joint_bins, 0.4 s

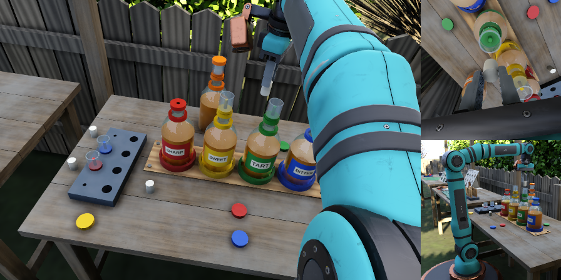R joints 14 -10 98 0 92 -66, 539 -118 336, 1 1 -100, -79 62 0, 23. Camera -23 169 691, 70 -19 -69, -18 -98 9

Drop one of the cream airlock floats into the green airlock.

134 125 131 128 128 122 45
